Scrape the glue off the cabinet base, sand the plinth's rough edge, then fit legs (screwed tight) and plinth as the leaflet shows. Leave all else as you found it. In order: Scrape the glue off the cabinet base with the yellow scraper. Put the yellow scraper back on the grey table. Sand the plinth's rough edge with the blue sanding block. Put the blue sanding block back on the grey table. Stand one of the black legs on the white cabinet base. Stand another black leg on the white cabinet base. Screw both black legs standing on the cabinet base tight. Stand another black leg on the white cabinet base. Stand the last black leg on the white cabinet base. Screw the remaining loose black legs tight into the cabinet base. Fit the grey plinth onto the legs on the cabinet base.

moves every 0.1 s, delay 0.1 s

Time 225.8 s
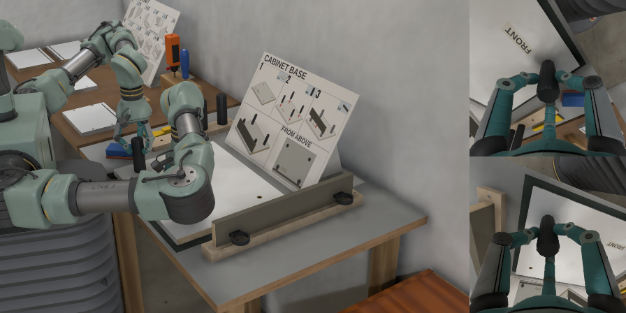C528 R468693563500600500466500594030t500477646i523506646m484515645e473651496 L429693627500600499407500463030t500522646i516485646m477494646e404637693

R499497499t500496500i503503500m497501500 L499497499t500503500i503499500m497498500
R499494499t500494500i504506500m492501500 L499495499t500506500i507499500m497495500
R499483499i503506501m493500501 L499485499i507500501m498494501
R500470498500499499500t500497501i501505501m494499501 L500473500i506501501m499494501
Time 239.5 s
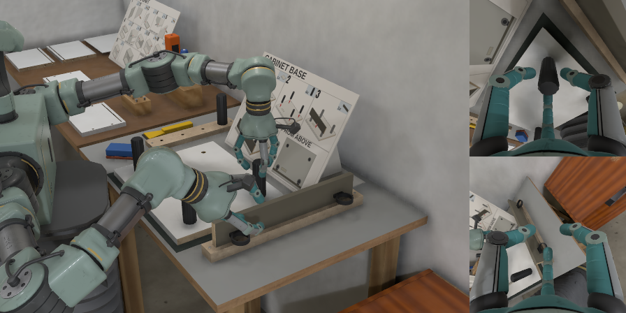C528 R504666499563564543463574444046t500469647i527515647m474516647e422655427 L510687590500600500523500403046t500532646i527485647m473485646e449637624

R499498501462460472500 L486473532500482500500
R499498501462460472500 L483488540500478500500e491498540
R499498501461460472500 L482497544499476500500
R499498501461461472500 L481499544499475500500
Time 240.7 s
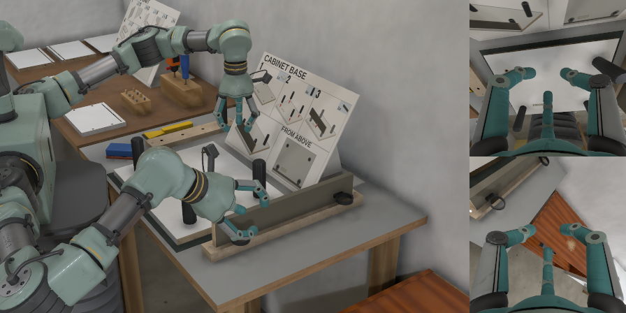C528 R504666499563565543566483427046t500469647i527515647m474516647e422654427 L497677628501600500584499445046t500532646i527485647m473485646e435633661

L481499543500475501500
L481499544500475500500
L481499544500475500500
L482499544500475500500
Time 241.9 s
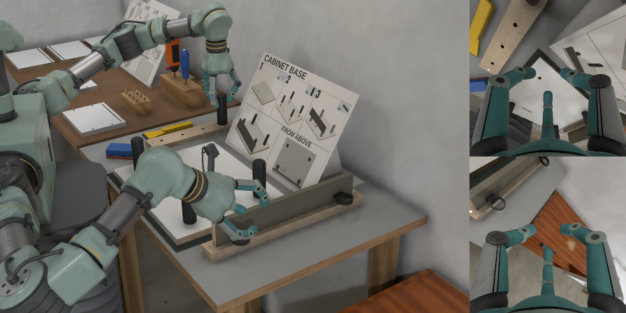C528 R504666499563565543566484427046t500469647i527515647m474516647e422654427 L483677673500600499595500530046t500532646i527485647m473485646e416637685

L496499546500475500500
L498499547501475500500
L499499548501475500500
L500499546501476500500
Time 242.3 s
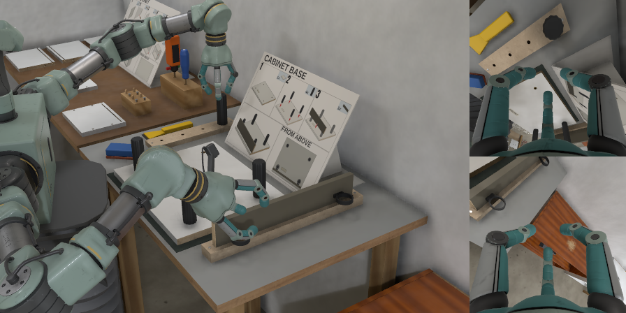C528 R504666499563565543566484427046t500469647i527515647m474516647e422654427 L482677688500600499583500556046t500532646i527485647m473485646e414637686

L500500543500477500500
L500503535500482500500
L499508522501488500500
L499509510
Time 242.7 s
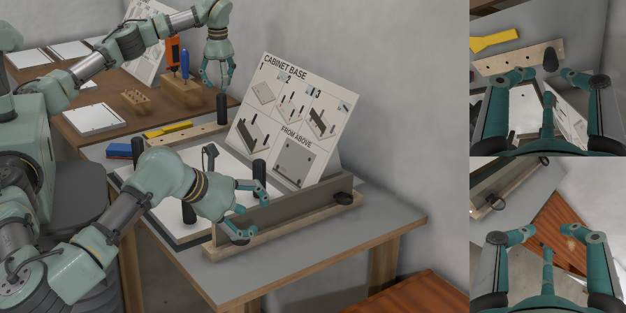C528 R504666499563565542566484427046t500469647i527515647m474516647e422654427 L483678703500600499565501576046t500532646i527485647m473485646e418637683

hold
hold
hold
hold
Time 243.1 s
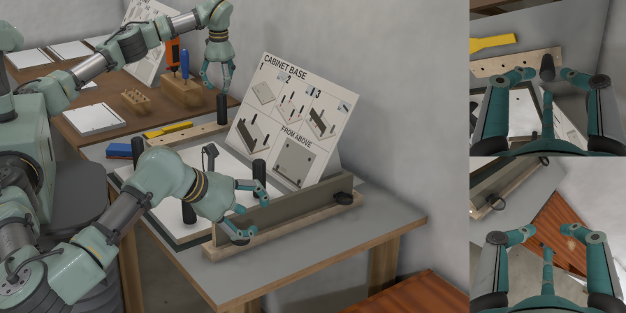C528 R504666500563565543566484427046t500469647i527515647m474516647e422654427 L484680706500600500561500579046t500532646i527485647m473485646e419638683

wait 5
L498499498
hold
hold
hold
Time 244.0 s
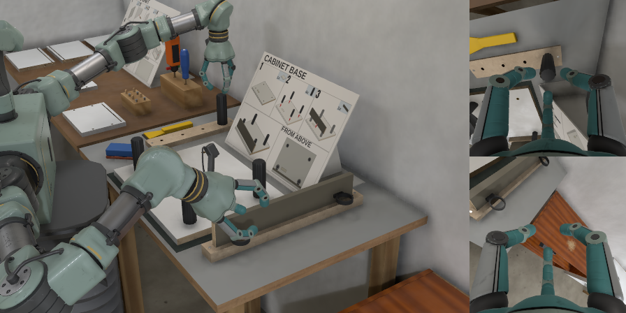C528 R504666499563565543566484427046t500469647i527515647m474516647e422654427 L484681705500600500561500579046t500532646i527485647m473485646e418638683

L499507498
L499516497499500500500
L499524497
L499526498
L499525499
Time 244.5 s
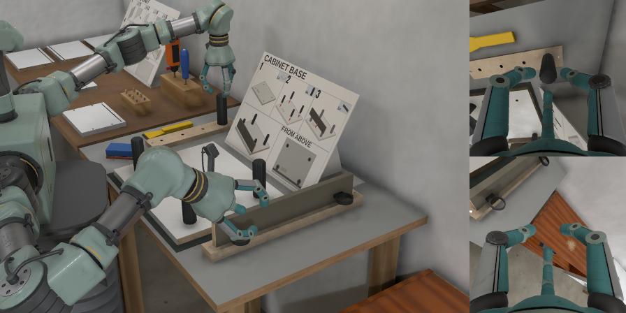C528 R504666499563565543566484427046t500469647i527515647m474516647e422654427 L484685705500600499561500579046t500532646i527485647m473485646e418641685

L498522499t500497500i496502500m503501500
L499515499t500489500i489506500m510505500
L499508499t500489500
Lt500489500i490505500m510506500
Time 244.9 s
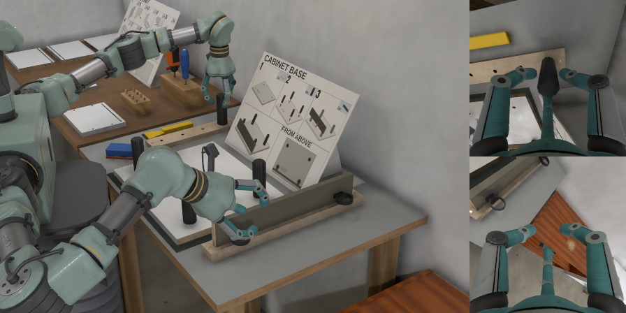C528 R504666500563565543566484427046t500469647i527515647m474516647e422654427 L484693705500600499561501579039t500528646i524487647m476486646e416646687

Lt500497498i495503497m503502498
Lt500489494i484510490m514508492
Lt500480489i474516482m524514484
Lt500483492i479514487m519511489
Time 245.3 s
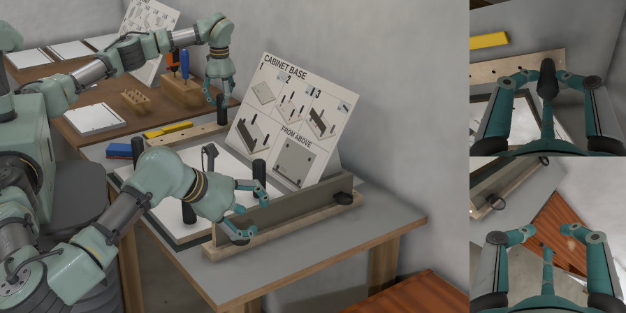C528 R504666499563565543566484427046t500469647i527515647m474516647e422654427 L484693705500600499561500579029t500523646i519488647m481489646e416646687

L498499500t500485493i481513489m518509490
R499499509499500502500 L497494499
R500501526496500505500e528489517 L497484498
R501502545493500509500e546479531 L492478488500499500500
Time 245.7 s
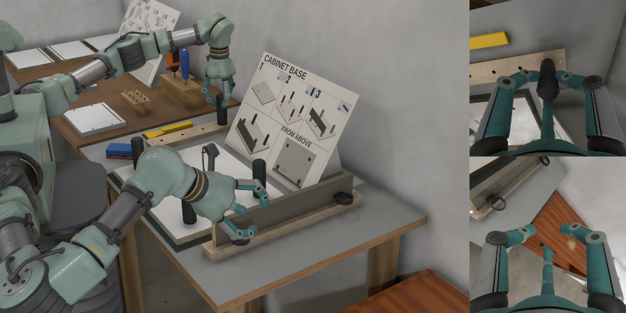C528 R504666501563566542566484427046t500469647i527515647m473516647e422654427 L484693704500600499561501579027t500523646i519489646m482489645e416646687

R502504558490500513500 L483479474500497500500
R502504566489500515500 L476485457500494500500
R502504570489500515500 L475488445500491500500t500484493i480514488m519510490e475508516
R502504571489500515500 L481491436500488500500t500482491i477516485m521512487e489509508
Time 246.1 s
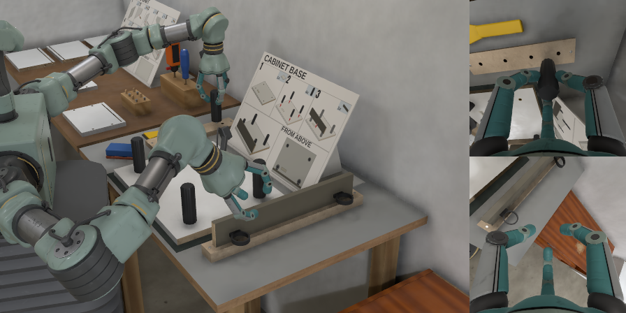C528 R506668520552578535569487428046t500469647i527515647m473516647e439646439 L478687695500600500558500582027t500523646i519489646m482489645e411644691

R503506571488500515500 L491494430499484500500t500479490i475517483m524513485
R503506571488500516500 L499497428499482500500t500478489i474518482m525514484
R503506571488500516500 L503499427499480500500
R502506571489500516500 L504500431499481500500
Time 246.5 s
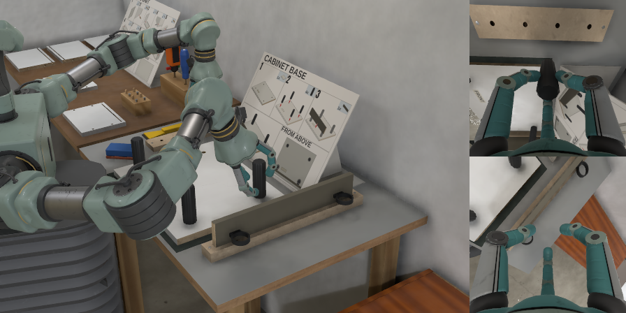C528 R507671543536590524571491430046t500469647i527515647m473516647e458636463 L475685673501600500542500591027t500522646i519489646m482490645e409647692

R502506571489500515500 L503499439500483500500e526503483
R502506571489500515500 L501500452499487500500e522501485
R503506570489500515500 L500501466t500480490i476517484m522512487
R502506566490500514500 L498503479499496500500t500485493i482514489m516509491
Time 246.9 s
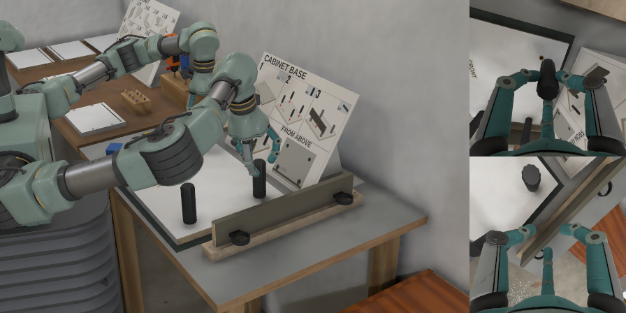C528 R509673567517598512572496431046t500469647i527515647m473516647e468629493 L476686653501600500525500597027t500522646i519489646m482490645e416648687

R502505558491500512500
R501505548493500510500
R500507532495500507500
R499508517 L499498498
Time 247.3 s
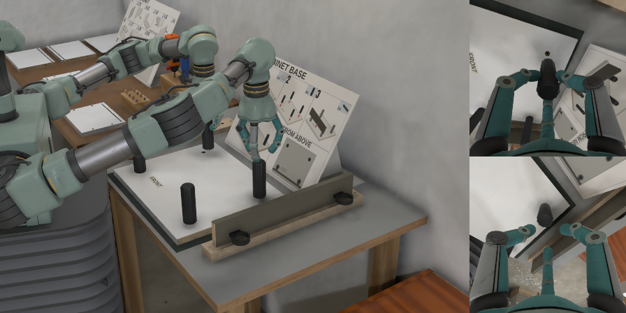C528 R510676586502600501572500431046t500469647i527515647m473516647e467627526 L475687650501600499522501597027t500523646i519490646m482490645e418649686

R500507505
hold
hold
hold
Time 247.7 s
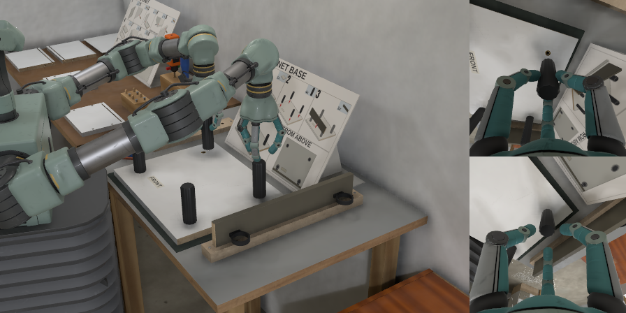C528 R511678589500600500572500431046t500469647i527515647m473516647e466629535 L475687650500600499523501597027t500523646i519490646m482490645e418649686

hold
hold
hold
hold
hold
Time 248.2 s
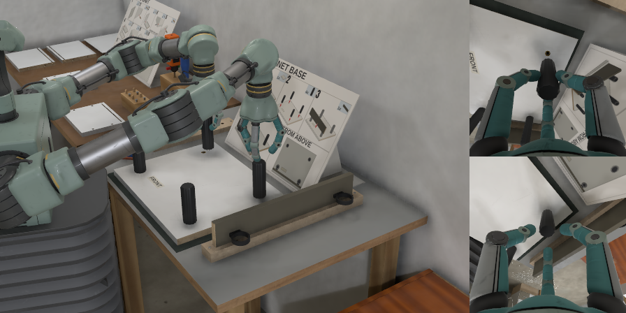C528 R511678589500600500572500431046t500469647i527515647m473516647e466629535 L475687650501600499522501597027t500523646i519490646m482490645e418649686

hold
R498499497 L500498498
R498499496
hold
Li482515489m516508492
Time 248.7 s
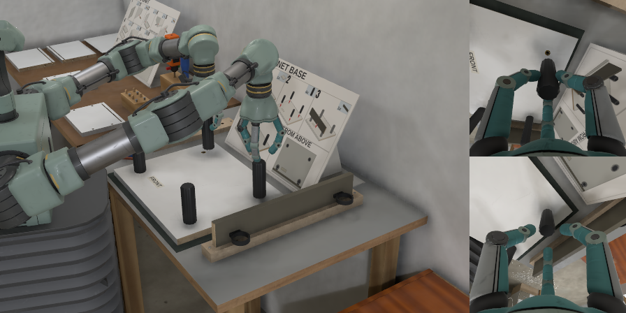C528 R511678589500600500572500431046t500469647i527515647m473516647e466629535 L475687650500600499523501597027t500523646i519490646m482490645e418649686

hold
hold
R497508498 L495500503
R497518498 L490501506
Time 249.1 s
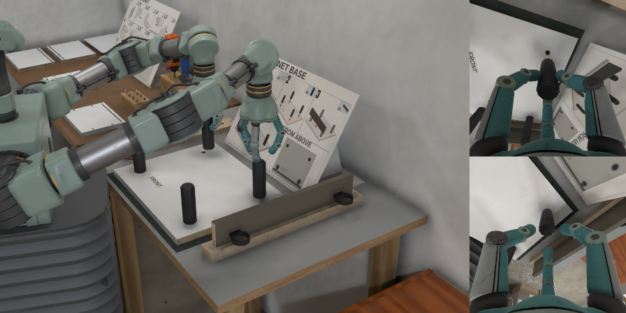C528 R511678589500600500572500431046t500469647i527515647m473516647e466629534 L475687650500600499523501597027t500523646i519490646m482489645e418649686

R497525498 L487503508
R498526499 L488504507
R498524499 L491504505
R498522498t500505500i496498500m503498500 L495503503
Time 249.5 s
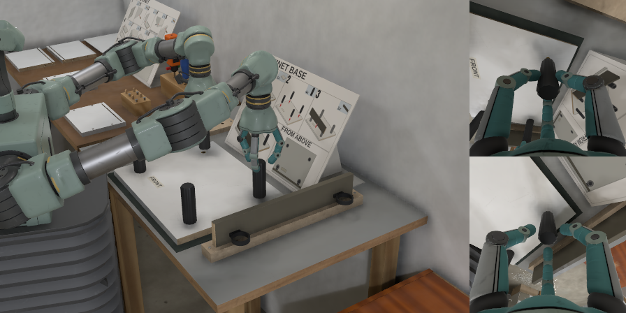C528 R510686589500600500572500431046t500469647i527515647m473516647e468633532 L472689653501600499522501597028t500523646i519490646m482489645e415650689

R498515498t500513500i489494500m510494500 L497502501
R499509498500500500500t500513500i489494500m510494500 L499502499
Rt500506500i490495500m510494500 L499503499
Rt500505497i493496496m504497497 L499503498
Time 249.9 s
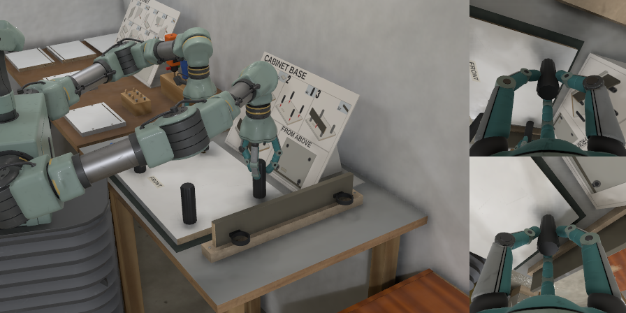C528 R510691589500600500572500431030t500478648i521512648m480512647e469637531 L471690653501600499523501597028t500523646i519490646m482489645e414651690

Rt500514492i483489489m515491490 L500503498m515509492
R499501498t500522487i474484481m524486483 L501503498
Rt500523487i472484481m526486483
Rt500523488i473484482 Lt501483492i480516487m517511491
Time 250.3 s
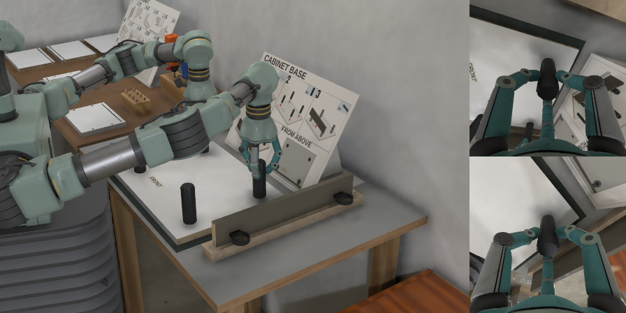C528 R510692589500600500572500431027t500479646i520511646m482510645e469637531 L471691653500600499523501597028t500523646i519490646m482489645e414652690

Lt501481491i477517485m519512489
Rm525486484 Lt501479489i475519483m522514487
Lt501478488i474519481m523514485
Lm523514486
R499499498500512500500 L499500499500512500500t501478489
R499499497500533500500 L499500499500532500500
R499499497500552500500 L499500499501552500500
R499499497500564500500 L499500499501563500500
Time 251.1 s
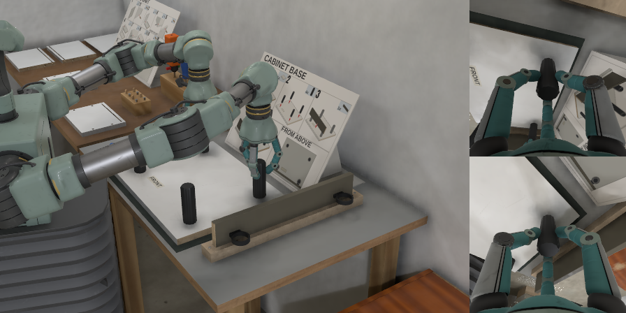C528 R510692589500600500563500423027t500479646i520511646m482511645e469637531 L471692653500600499534501594027t500522645i519490646m482489645e414651690

R499499498500567500500e501508503 L500500499500567499500
R499499497500569500500 L500500499500567499500
R499499497500569500500 L500500499500567499500
R499499497500569500500 L500500499500568499500
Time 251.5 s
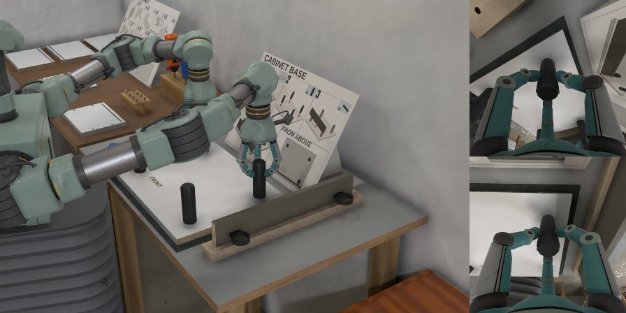C528 R510692589500600500494500400027t500479646i520511646m482511645e470639531 L471692653500600499588500547027t500522645i519489646m482489645e413647690

R499499497500569500500 L500500499500568499500
R499499497500568501500e501510505 L500500499500568499500
R499499497500569501500 L500500499501568499500
R499499497500569501500 L500500499501568499500
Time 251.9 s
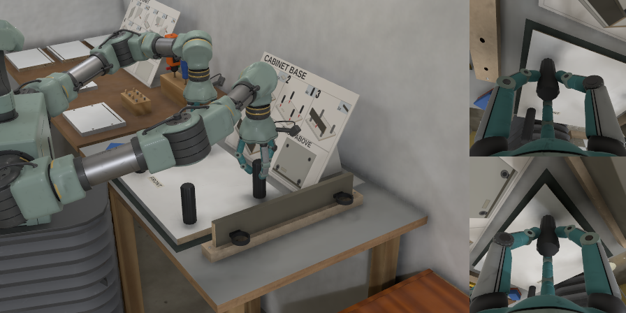C528 R510692589500600500425500434027t500479646i519511646m482510645e470641531 L471692653500600499596500472027t500522645i519489646m482489645e412643690

R498499497499569500500 L501500498501568500500
R498499497500569500500 L500500498500568500500
R498499497500568500500 L500500498500568500500
R498499497500568501500e500511504 L500500498500568499500
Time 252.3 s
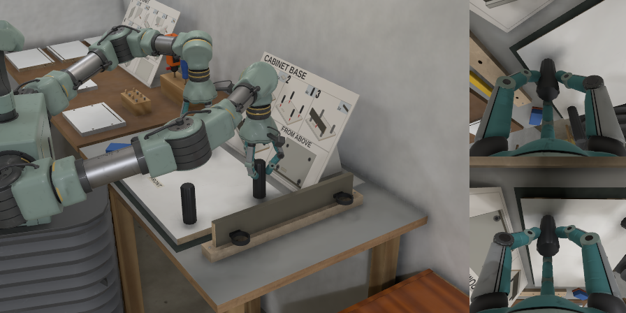C528 R510692589500600500400500507027t500479646i519511646m481510645e471643531 L471692653500600500549500413027t500522645i518489646m482490645e411639689

R498499497500568501500i474483482 L500500498500567499500
R498499497500569501500 L500500498500568499500
R498499497500569500500 L500500498500568500500e502497498
R498499498500569500500 L500500497500568500500t501478489i475521482m523513487
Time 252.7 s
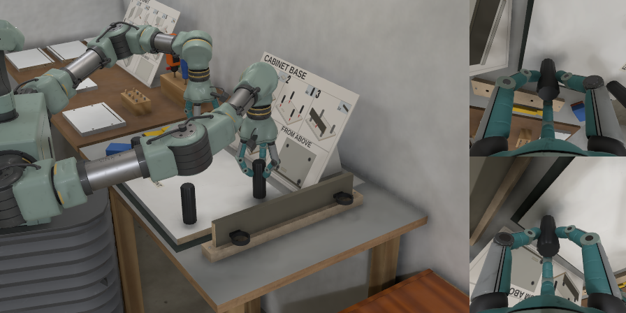C528 R510692589500600500434500575027t500479646i519511646m481511645e471646531 L471692654500600499474500403027t500522645i518489646m482490645e410636689

R497499498500569500500 L500500497500568500500
R498499498500569500500e499502506 L500500497500568500500
R498499498500568500500 L500500498500557499500t500489495i486511492m512507494
R498499498500568500500 L499500498500538499500t500499500i499500500m501500500
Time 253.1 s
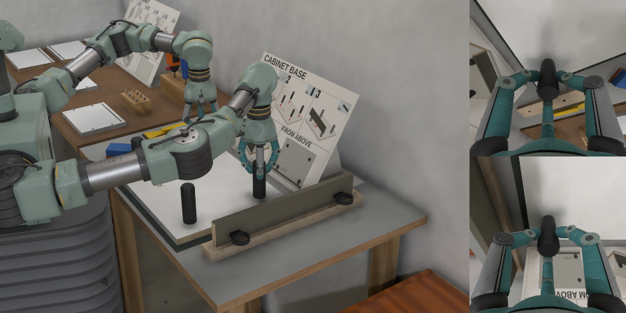C528 R510692589500600500508500600027t500479646i519511646m481511645e472648531 L471692654500600500414500449027t500522645i518490646m482490645e410635688

R498499498500568500500 L499500498500520500500t500501500i501499500m499499500
R498499498501569500500 Lt500502500i502499500m498498500
R498499498501558500500t500511495i485490492m513492493 L499500498t500503500i503499500m498498500
R498499498500539500500t500499500i499500500m500499500 Lt500505500i506497500m495496500
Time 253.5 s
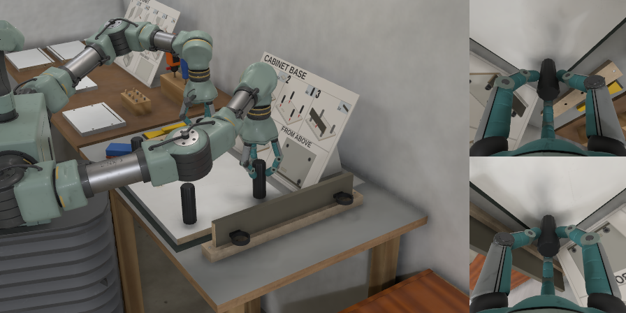C528 R510692589500600500576500565027t500480646i520511646m482511645e471650532 L472692653500600500402500481032t500525646i520488646m479489646e410634688

R498499498500519500500t500498500i501501500m499500500 Lt500506500i506497500m495496500
R499499499500507500500t500497500i501501500m497501500 Lt500503501m496497501
Rt500497500i502502500m497501500
R499499498t500494500i504503500m494503500
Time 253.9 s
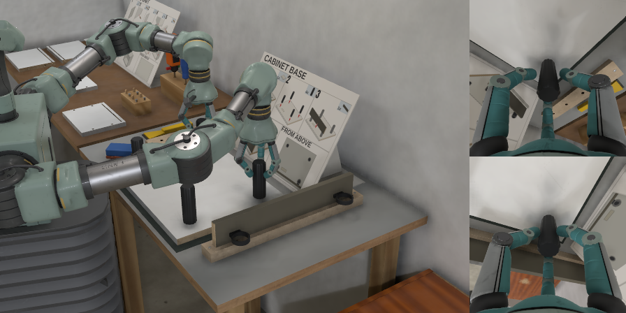C528 R510692589500600500594500535032t500477646i522512646m480513646e472651532 L472692653500600499402500482044t500531646i526485646m475485646e410634688

Rt500494500i505503500 Lm499500500
Ri503502500 Lt500501500
R499499499500496500500t500497501m498501501 L499498499500496500500
R499499499500478500500 L499498499500478500500
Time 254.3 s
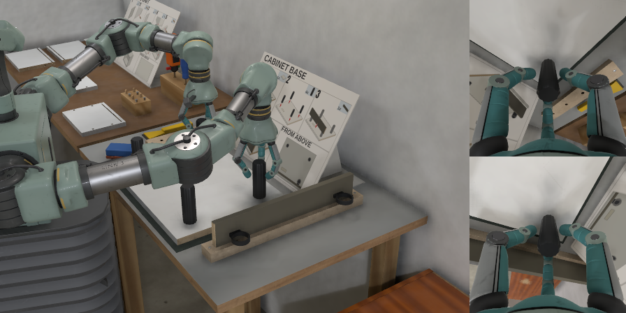C528 R510692589500600500594500535044t500471646i527515646m475515646e472651532 L471692653500600499402500482045t500530647i526485646m473485647e410634688

R499499499500457500500 L499498499500457500500
R498498499500441500500m499500500 L499499499500441500500
R498498498500434500500 L499499498500434500500
R498498498500433500500 L499499498500433500500
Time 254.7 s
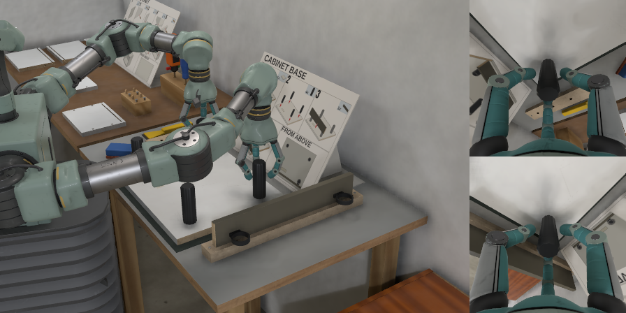C528 R510692589500600500574500567046t500469647i527515646m474516647e471649532 L471692653500600499416500446046t500531647i526485646m473485646e410635688

R499498498501432500500 L499498498500432500500
R499498499501432500500 L499498499500432500500
R499499499500432500500 L499498499500432500500
R499499499500432500500 L499499499500432500500
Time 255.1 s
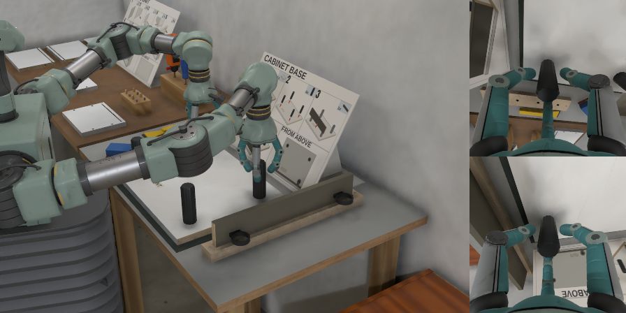C528 R510692589500600500505500600046t500469647i527515646m473516647e471646531 L471692653500600499478499402046t500531647i526485646m473485646e411637689

R498499499500433500500 L499499498500432500500
R498499498500433500500 L499498499500432500500
R499498498500432500500e498497503 L499498498500433501500
R499498498500432500500 L500498499500433501500
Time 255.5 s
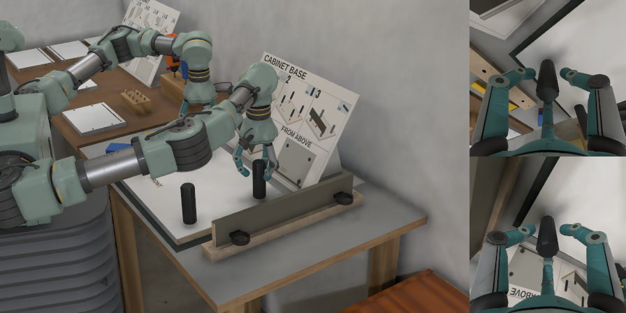C528 R510692589500600500433500574046t500469647i527515646m473516647e471643531 L471692653500600499554499416046t500531647i526485646m473485646e411640690

R499499499500432500500 L499499498500432500500
R499499499500432500500 L499499499500432500500e505515500
R498499499500432500500 L499498499500432500500
R498498498500432500500 L499498499500432500500
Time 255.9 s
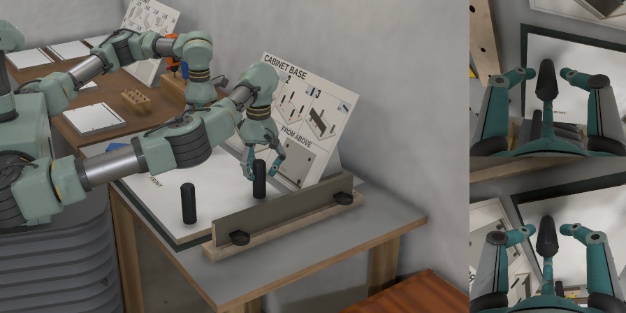C528 R510692589500600500400500505046t500469647i527515646m473516647e470641531 L472692653500600500598499479046t500531647i526485646m473485646e412643690

R498498498500432500500 L499498498500432500500
R499498498501432500500 L499498498500432500500
R499498498501433500500 L499499498500432501500
R499499498500433500500 L500499499500433501500
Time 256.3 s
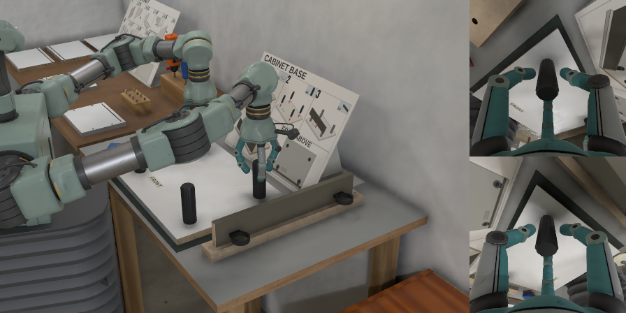C528 R510692589500600500426500432046t500469647i527515646m473516647e470639531 L471692653501600499584500554046t500531647i526485646m473485646e413648690

R499499498500432500500 L499499499500433501500
R499499499500432500500 L499498499500432500500
R499498499500432500500 L499498499500432500500
R498498499500432500500 L499498498500432500500e504508498
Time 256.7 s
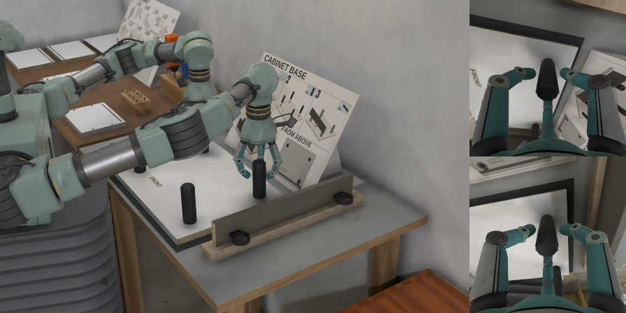C528 R510692589500600500496500400046t500469647i527515646m473516647e469637531 L471692653500600499521500598046t500531647i526485646m473485646e414651690

R498499498500432500500 L499499498500432500500
R499499498500432500500 L499499499500432500500e502503499
R499499498501432500500e500501502 L499498499500432500500
R499498498501432500500 L499498499500433500500e502504499
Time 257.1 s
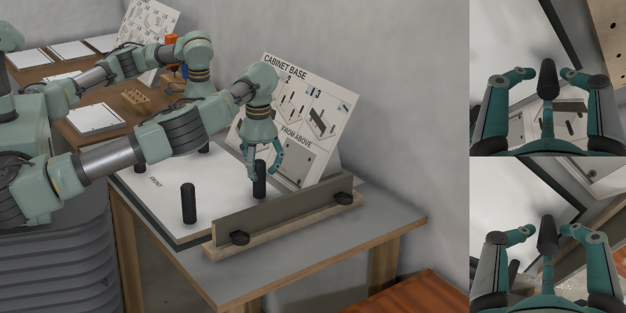C528 R510692589500600500568500426046t500469647i527515646m473516647e469635531 L471692653500600499446501584046t500531647i526485646m473485646e415654689

R498499498500436500500t500505500i497498500m503498500 L499499499500436500500t500495500i497502501m504502500
R498499498500452500500t500513500i490494500m510494500 L499499498500452500500t500487500i491506501m510506500
R499500499500472500500t500513500i490494500m510494500 L499500499500471500500i490506500m510506500
R499500499500488500500t500506500i490494500m511494500 Lt500492500i490506500m510506500
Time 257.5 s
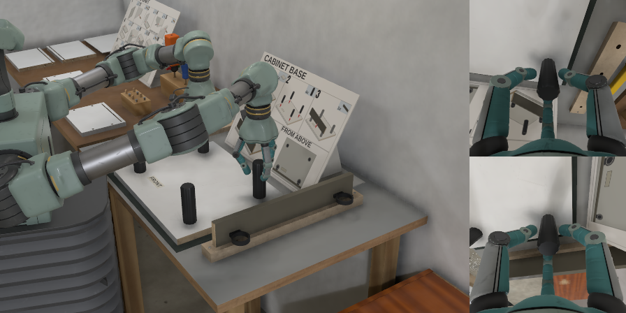C528 R510692589500600500600500490038t500474647i524514647m476514647e469634531 L471692653500600500404500526038t500526647i524486647m476487647e415656689

Rt500503499i498499499m501499499 Lt500495496i494503496m506503496
Rt500512495i488492494m512494494 Lt500486492i482510489m516510490
Rt500520490i478486486m522488486 L500500498t500478487i473515481m525515482
Rt500526486i471482481m529484481
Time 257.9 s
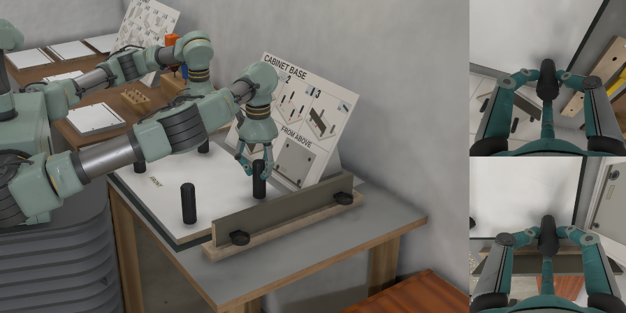C528 R510692589500600500600500501029t500478648i520513647m480511647e469634531 L471692653500600500401500516028t500523646i520489647m481489646e415657689

Ri472482481
R499499498500513500500t500519491i479486488m521489488 L500497498500512500500m524515484
R499499498500534500500t500518491i480486488 L500497498500534500500
R499499498500555500500 L500497498500555500500
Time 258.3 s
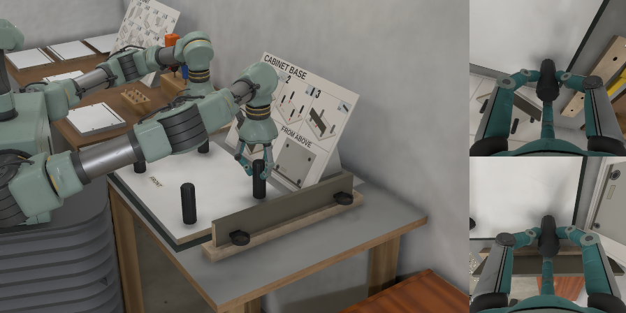C528 R510692589500600500600500499027t500480647i520512647m481511646e469634531 L471692653500600500402500518027t500522646i519489646m481490645e415656689

R499499498500566500500m520489489e501509504 L499497498500567499500
R499499498500570500500 L499498499500570499500i476516484
R499499498500571500500t500519491i477486487m521488488 L499498499500571499500
R499499497500572500500t500521490i476486486m523487487 L500497499500571500500
